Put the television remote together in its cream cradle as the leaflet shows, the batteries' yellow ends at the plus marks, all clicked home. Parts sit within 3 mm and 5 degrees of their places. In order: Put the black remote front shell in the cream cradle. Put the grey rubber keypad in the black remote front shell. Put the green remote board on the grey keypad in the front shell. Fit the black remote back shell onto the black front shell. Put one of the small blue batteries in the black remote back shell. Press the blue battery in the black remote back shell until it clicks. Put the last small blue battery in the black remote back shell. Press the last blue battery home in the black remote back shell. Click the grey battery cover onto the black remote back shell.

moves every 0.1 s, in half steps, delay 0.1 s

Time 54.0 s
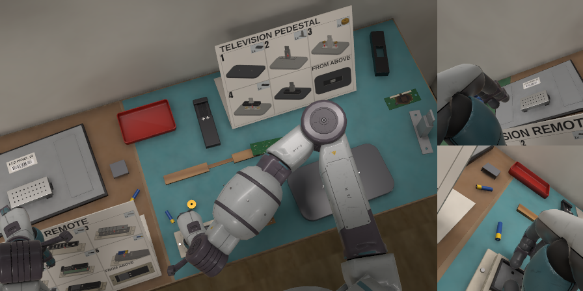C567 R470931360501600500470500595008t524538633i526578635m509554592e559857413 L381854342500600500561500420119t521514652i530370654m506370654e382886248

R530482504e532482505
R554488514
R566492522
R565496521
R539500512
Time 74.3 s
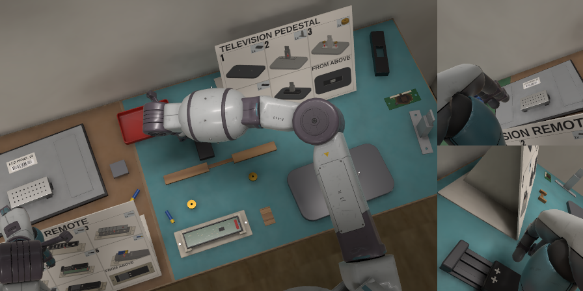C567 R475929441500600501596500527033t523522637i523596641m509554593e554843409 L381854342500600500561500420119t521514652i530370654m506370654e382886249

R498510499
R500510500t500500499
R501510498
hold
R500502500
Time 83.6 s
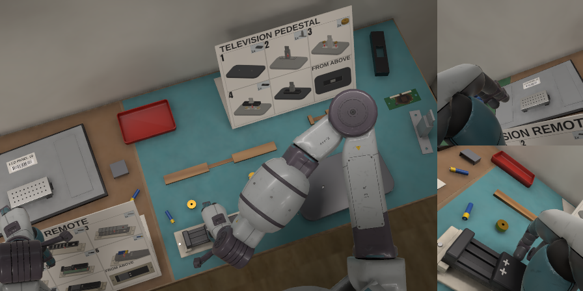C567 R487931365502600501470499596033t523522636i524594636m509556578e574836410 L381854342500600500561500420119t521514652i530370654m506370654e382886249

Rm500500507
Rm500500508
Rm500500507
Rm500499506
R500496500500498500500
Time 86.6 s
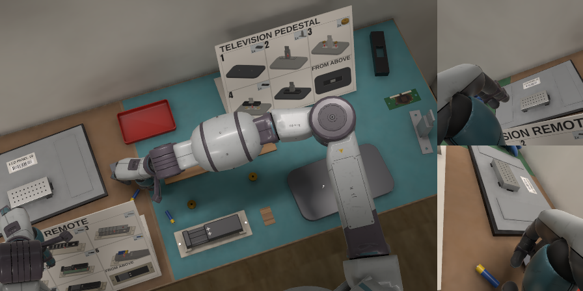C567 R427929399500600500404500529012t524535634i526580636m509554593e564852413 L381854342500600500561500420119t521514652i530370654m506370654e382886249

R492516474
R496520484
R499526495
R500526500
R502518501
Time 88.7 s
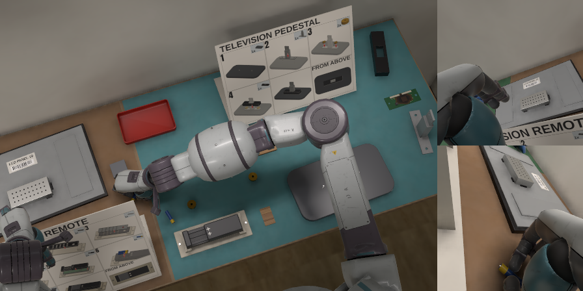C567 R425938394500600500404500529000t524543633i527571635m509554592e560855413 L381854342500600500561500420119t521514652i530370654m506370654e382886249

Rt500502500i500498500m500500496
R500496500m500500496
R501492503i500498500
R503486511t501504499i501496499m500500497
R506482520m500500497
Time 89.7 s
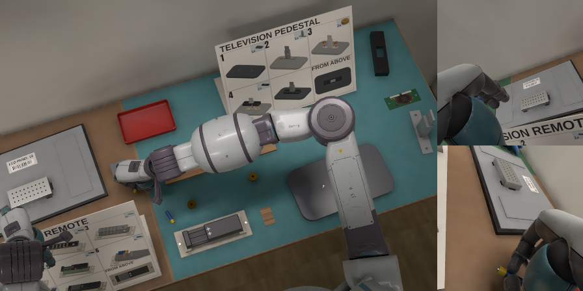C567 R427931399500600500404500529000t524545633i528569636m509554581e564851413 L381854342500600500561500420119t521514652i530370654m506370654e382886249

hold
R500494500
R503474495500492500500
R510454492500482500500
R522454483500466500500
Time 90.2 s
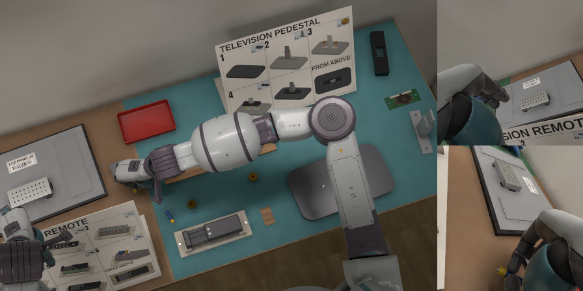C567 R427928399500600500404500526000t524545633i528569636m509555579e564851413 L381854342500600500561500420119t521514652i530370654m506370654e382886249

R533466473500452500500
R539480467498444499500e535518507
R541488467498442499500e533528508
R541492464498442499500e528534508
R543496463498442499500e519540507
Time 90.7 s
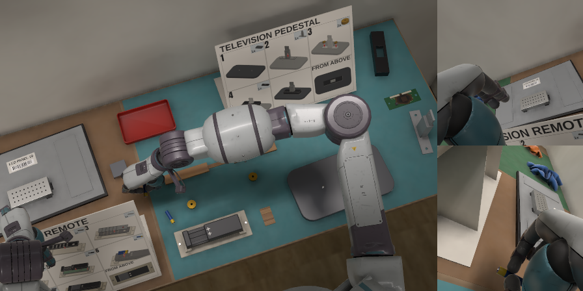C567 R436920392500600501401500483000t524545633i528569636m509555579e574853415 L381854342500600500560500420119t521514652i530370654m506370654e382886249

R543498463498442499500e513538506
R543500463497442498500e502536504
R542500462497442498500
R542502462499442497500
R540504466499448497500
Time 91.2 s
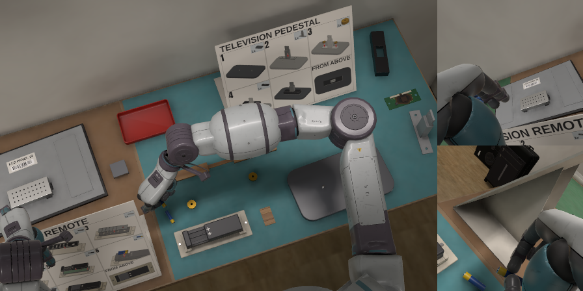C567 R448919382499600501425500434000t524545633i528569636m509555579e577862416 L381854342500600500561500420119t521514652i530370654m506370654e382886249

R532502470499456497500e488512500
R528502473498460496500e484508500
R527502474499462497500e484510500
R527504474499462497500e484510500
R529502475499462497500e482508499
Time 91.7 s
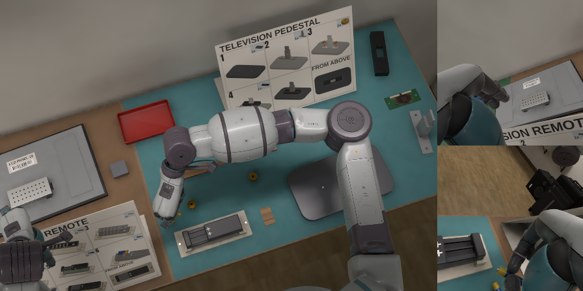C567 R457919374499600501458500409000t524545633i528569636m509555579e575867416 L381854342500600500561500420119t521514652i530370654m506370654e382886249

R528504477499462497500e482508499
R526504476499462497500e482506499
R527506474499462497500e482506499
R528506473501462498500e482506499
R534512471501454498500e478508498
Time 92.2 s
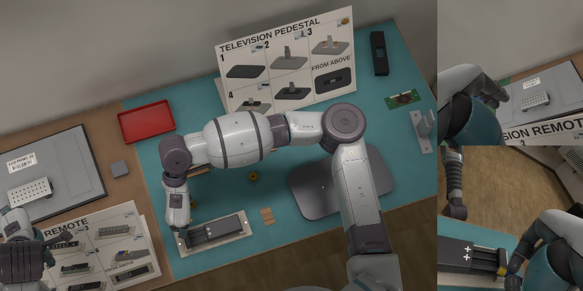C567 R465920367499600500493500400000t524545633i528569636m509555579e572869416 L381854342500600500561500420119t521514652i530370654m506370654e382886249

R536516468499450497500e478510498
R526520476499466497500
R514524485501484498500
R509522494
R503514499499498497500
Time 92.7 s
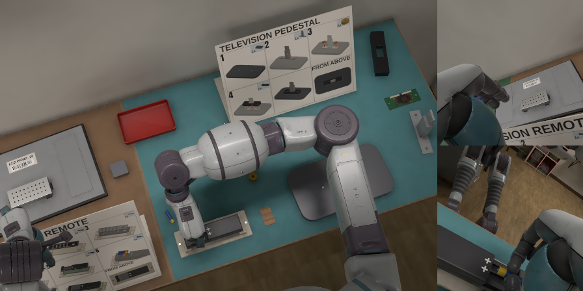C567 R472924361499600500525500403000t524545633i528569636m509555579e568872415 L381854342500600500561500420119t521514652i530370654m506370654e382886249

hold
hold
hold
hold
R500504500
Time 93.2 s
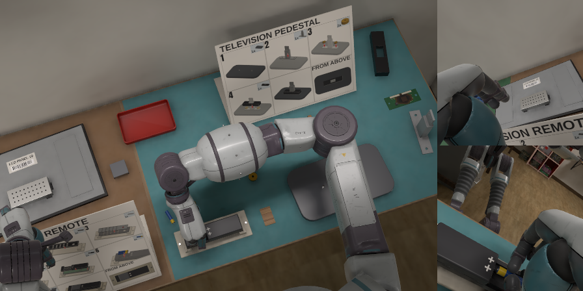C567 R473926361501600500526500404000t524545633i528569636m509555579e567873415 L381854342500600500561500420119t521514652i530370654m506370654e382886249

R498510499501500498500
R498514499
R500514500
R501510498
R501508498
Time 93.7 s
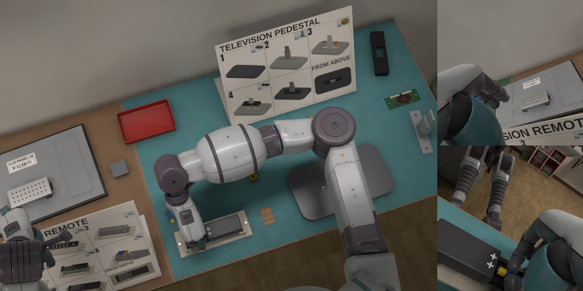C567 R472929361501600500526500404000t524545633i528569636m509555579e567874415 L381854342500600500561500420119t521514652i530370654m506370654e382886249

hold
R500504500t501504499i500495498m500501499
Rt500501499i500498499m500500499
Rt500499500i500501500m500499500
Rm500499501
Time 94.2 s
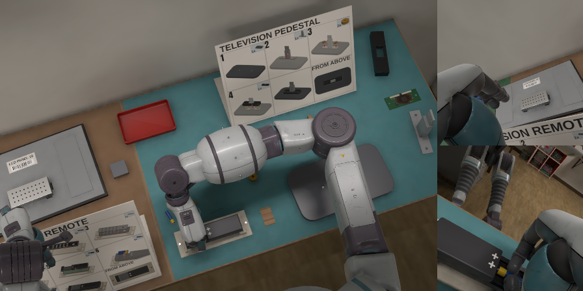C567 R473929361501600500526500404000t524544633i527568635m509555579e567875415 L381854342500600500561500420119t521514652i530370654m506370654e382886249

Rt500499500i500502500
Rt500499500
Rt500497500i500504500
Rt500497500
Ri499504501
hold
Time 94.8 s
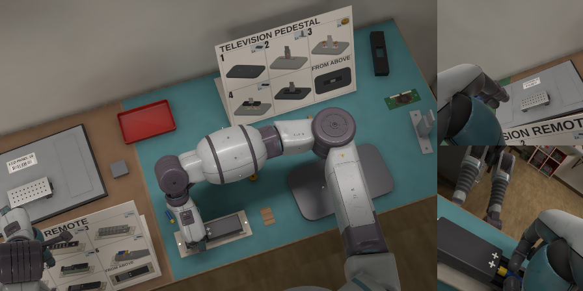C567 R473930361501600500526500404002t524541633i528572635m509555579e567875415 L381854342500600500561500420119t521514652i530370654m506370654e382886249

R500498500i500502501
R500492500
R499486502i500501501e500486500
R498486503t500502500i499501500m500500504
R498488508m500500507
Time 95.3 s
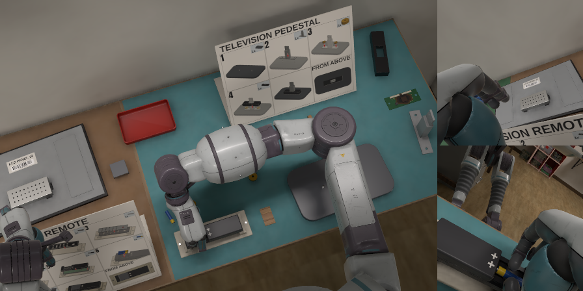C567 R473928361501600500526500404004t524540633i527574636m509555579e567873415 L381854342500600500561500420119t521514652i530370654m506370654e382886249

R495494516m500499509
R493498519m500500507
R495500511m500500506
hold
R500500500
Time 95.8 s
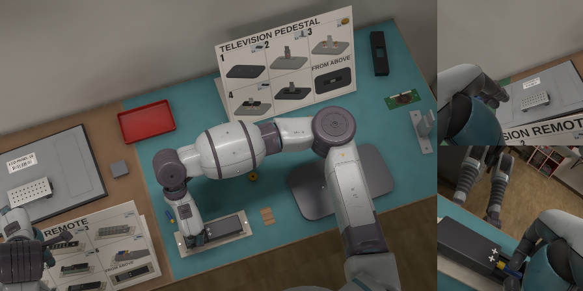C567 R471926364501600500526500403002t524542633i527575636m509554590e567873415 L381854342500600500561500420119t521514652i530370654m506370654e382886249

hold
hold
R501508498m500500501
R501514498
R501516498
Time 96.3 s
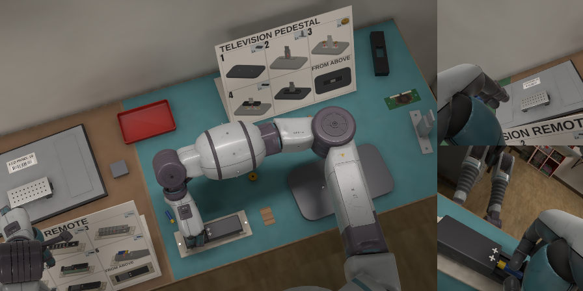C567 R471927364501600500526500404002t524542633i527574635m509554593e566873415 L381854342500600500561500420119t521514652i530370654m506370654e382886249

R500518500i500500501
hold
R501508503
R501498503i499502503
R501488503e500486500
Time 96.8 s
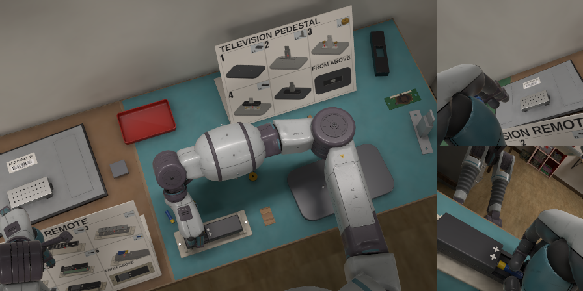C567 R471928364501600500526500403001t524542633i527573634m509554593e566874415 L381854342500600500561500420119t521514652i530370654m506370654e382886249

R502488501
hold
Ri500500499
hold
R498500499
R503502488
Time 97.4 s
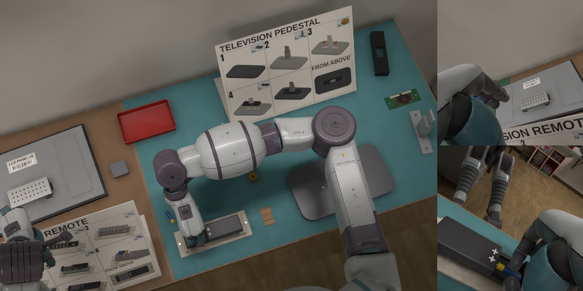C567 R472927364501600500526500404002t524542633i527575636m509554593e567873415 L381854342500600500561500420119t521514652i530370654m506370654e382886249

R505504477
R504508482
R501512494
R500512500
R500508500
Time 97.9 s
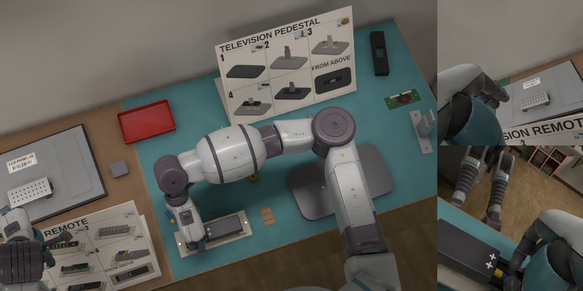C567 R472928361501600501526500404002t524542633i527575635m509554593e567874415 L381854342500600500561500420119t521514652i530370654m506370654e382886249

hold
hold
Rt500503500i500497500
Rt500505500i501495500
hold
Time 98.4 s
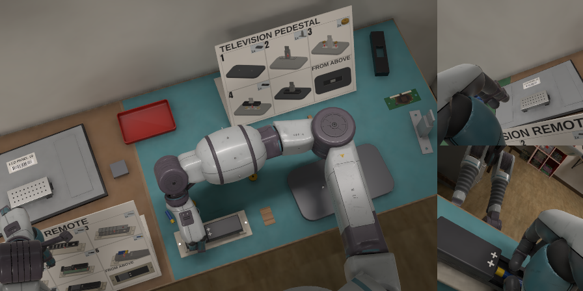C567 R472929360501600500526500404000t524543633i527573635m509554593e567874415 L381854342500600500561500420119t521514652i530370654m506370654e382886249

Rt500499500i501495500
R500502500t500501499i500498499m500500499
Rt500503498i500497498m500500497
Ri500499498m500499496
Rt500504499i500497499m500500496
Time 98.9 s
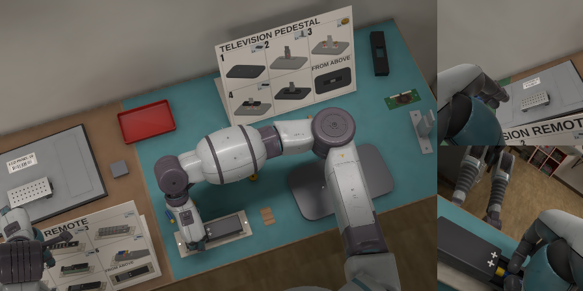C567 R472929361501600500526500403000t524544633i527570635m509554591e567874415 L381854342500600500561500420119t521514652i530370654m506370654e382886249

Rt501505499m500500496
Rt501505498i501496498m500500496
R500500500t501506498i501495498m500500496
R500496500m500500496
R500494500m500500496
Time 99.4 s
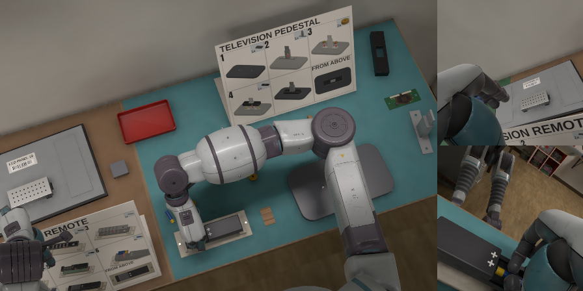C567 R472929361501600500526500403000t524545634i527570635m509554585e567874415 L381854342500600500561500420119t521514652i530370654m506370654e382886249

Rm500500496
hold
Rt501507497i501494497m500501498
hold
R500502500
R500504500
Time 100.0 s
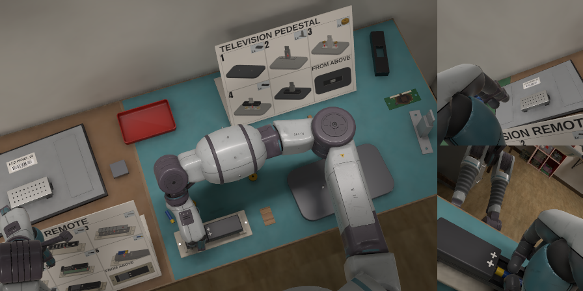C567 R472929361501600500526500404000t524545634i527570636m509555579e567874415 L381854342500600500561500420119t521514652i530370654m506370654e382886249

R500506500t500503498i500497498
Rt500500499i500499500
Rt500499500i500501500
R500502500
Rt500499500i500502500
Rt500498500i500503500
Rt500496500i499505500
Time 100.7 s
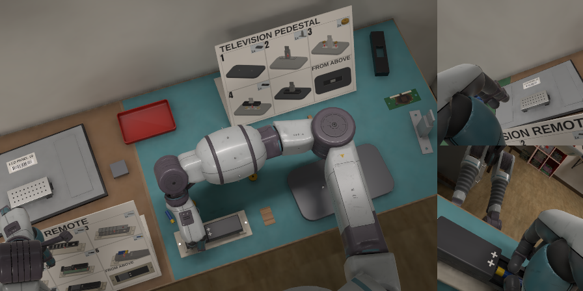C567 R472929361501600500526500404000t524544634i527570635m509555579e567875415 L381854342500600500561500420119t521514652i530370654m506370654e382886249

Ri499504501
hold
hold
Ri500500501
Rt500501500
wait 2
R498476503502508501500i500500499e506480501
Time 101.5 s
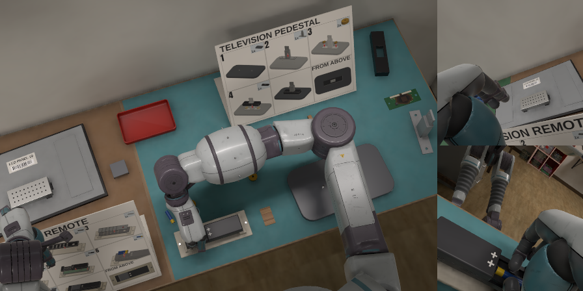C567 R472929361501600500526500404003t524541634i527574636m509555579e567875415 L381854342500600500561500420119t521514652i530370654m506370654e382886249

R493454508502518501500t500498500i500502499e511470502
R483452516500532500500t500497500i500503500m500499506e520474503
R474468527500548500500t500498500m500499509e528482503
R469482532499556502500m500499509e531488503
R465490535499556502500m500500507e531492503
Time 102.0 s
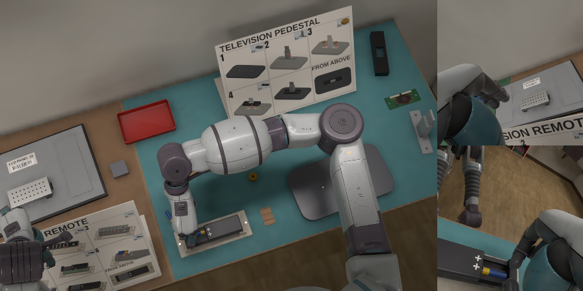C567 R468920365502600501497501400006t524539634i527577636m509554587e571869416 L381854342500600500561500420119t521514652i530370654m506370654e382886249

R464494536499556502500e531492503
R464498536501556503500m500501503e529488502
R464500536501556503500e529490502
R464502536500556504500e528488501
R465508535501556503500e523486500
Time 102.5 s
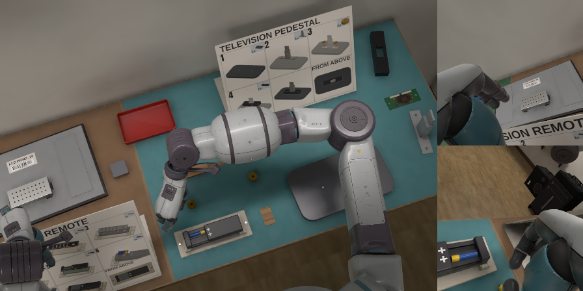C567 R458919374502600500447501415006t524539634i527577636m509554593e577866416 L381854342500600500561500420119t521514652i530370654m506370654e382886249

R466512536501556503500e523486500
R471526529501556503500e519486500
R475532525502554504500e517482499
R484536514502536504500e510492499
R495536504501516503500e504506500
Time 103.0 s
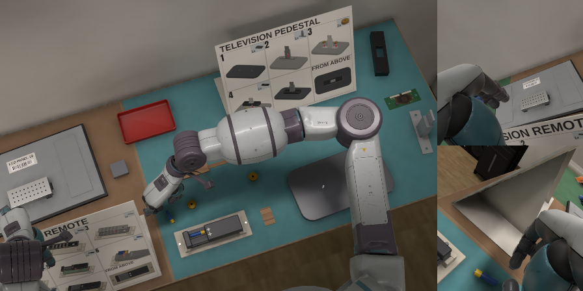C567 R450925382501600500413501451007t524539634i527577636m509554593e582861416 L381854342500600500561500420119t521514652i530370654m506370654e382886249

R500526500
hold
hold
hold
hold
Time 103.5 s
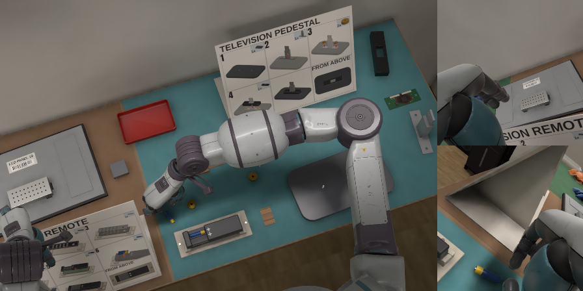C567 R449929382500600500411500455007t524539634i527577636m509554593e582862416 L381854342500600500561500420119t521514652i530370654m506370654e382886249

hold
R503508490
R508514479
R511516474
R509516477
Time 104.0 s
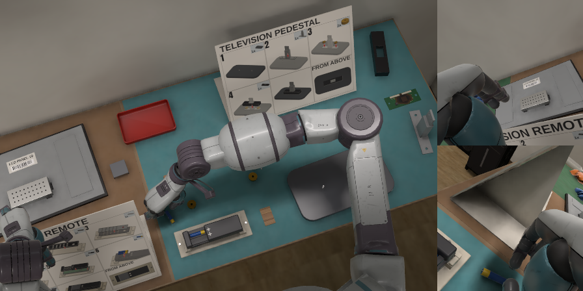C567 R451931379500600500411500455007t524539634i527577636m509554593e583863416 L381854342500600500561500420119t521514652i530370654m506370654e382886249

R505524484
R500528496
R500524500e502508501
R500516500e500500500
R500510500
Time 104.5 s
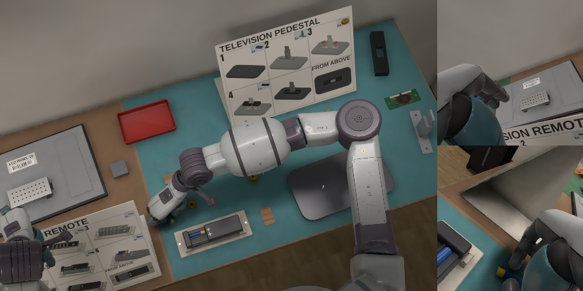C567 R452937377500600500411500455007t524539634i527577636m509554593e583865416 L381854342500600500561500420119t521514652i530370654m506370654e382886249

R500506500
hold
Rt500502500i500498500
Rt500505500i500495500
Rt500505500
Rt500504500
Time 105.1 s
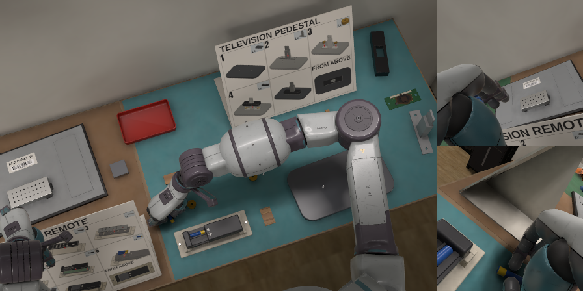C567 R451938377500600500411500455002t524542634i527574635m509554593e583865416 L381854342500600500561500420119t521514652i530370654m506370654e382886249

Rt500501499i500499499m500500499
Rt500502498i500497498m500500496
Ri500498499
Ri500498499m500500496
Ri500498500m500500496
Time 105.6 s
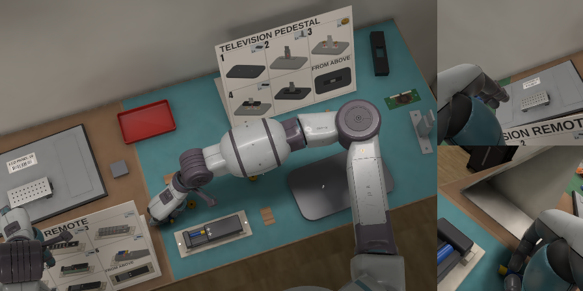C567 R452938377500600500411500455000t524545632i527571634m509555589e583865416 L381854342500600500561500420119t521514652i530370654m506370654e382886249

R500496500t500502500m500500496
R500492500
R500486500i500498499
R500480500t501503499i501497499
R500472500
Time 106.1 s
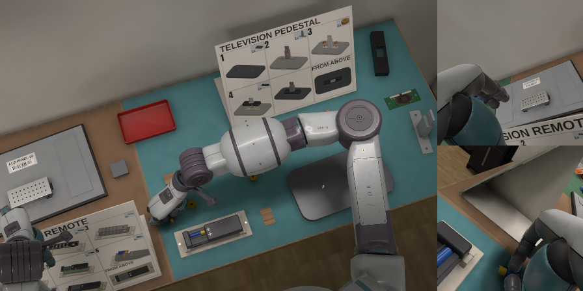C567 R452936377500600500411500455000t524545633i527571635m509555585e583865416 L381854342500600500561500420119t521514652i530370654m506370654e382886249

R500470500m500500499
R500480500t500503499i500496499m500500498
hold
R500500500t500504499i500496498m500500498
Rt501505498i501495497m500501498
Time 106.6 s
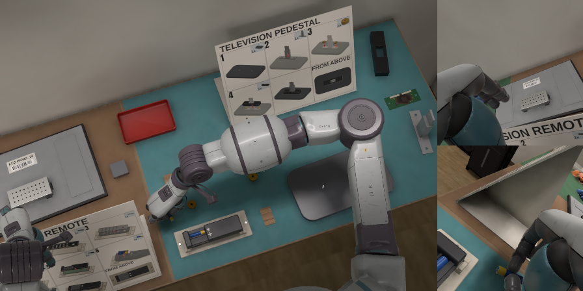C567 R452931377500600500411500455000t524545633i527570635m509555583e583863416 L381854342500600500561500420119t521514652i530370654m506370654e382886249

R500496500500498500500m500501498
R501476498500494500500e498486499
R503458495500488500500t501505498m500500498
R508458491500478500500
R513470489500468500500
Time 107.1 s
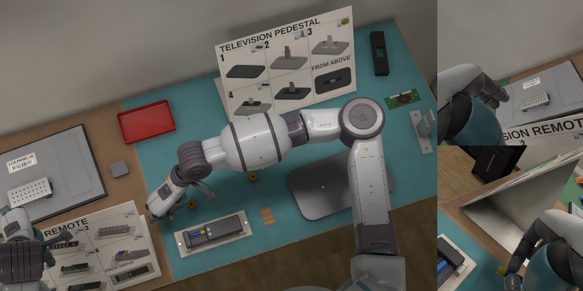C567 R452925376500600500414500448000t524546633i527570635m509556580e583861416 L381854342500600500561500420119t521514652i530370654m506370654e382886249

R517482487500464500500
R518486483498464499500e490510501
R519488481498464499500e484504500
R520490479501464498500
R522494479501464498500
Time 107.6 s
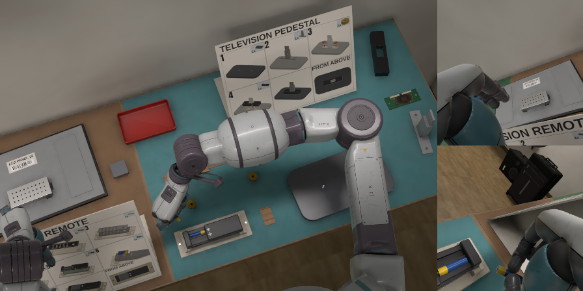C567 R457920372499600500436500423000t525546633i527570635m509555579e582863416 L381854342500600500561500420119t521514652i530370654m506370654e382886249

R522498479499462497500
R521500480499462497500
R522500479499464497500e479504499
R522502479499464497500e484500500
R522502479499464497500
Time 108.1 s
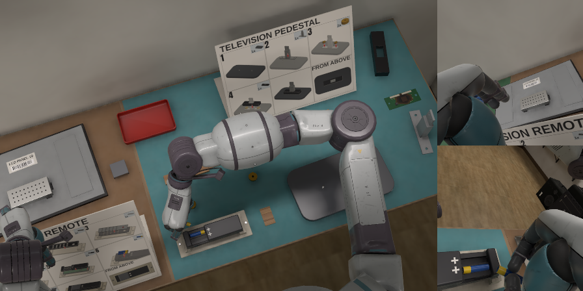C567 R463919366500600500466500406000t525546633i527570635m509555579e578866416 L381854342500600500561500420119t521514652i530370654m506370654e382886249

R522504479499464497500
R521506477501464498500
R521508477501464498500
R522508479499464497500e478504498
R521512480499464497500e478502498
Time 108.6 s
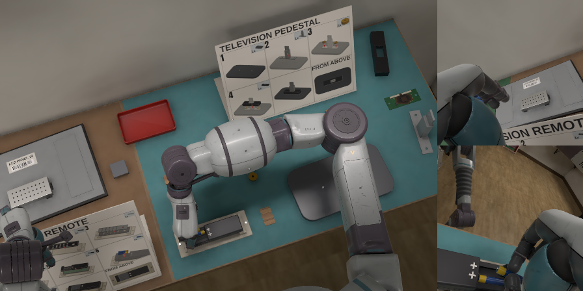C567 R470920360500600500500500400000t525546633i527570635m509555579e573869416 L381854342500600500561500420119t521514652i530370654m506370654e382886249

R518516483501466498500e478506498
R512520488501478498500e487510499
R506522494e496510500
R502518497
R501512498
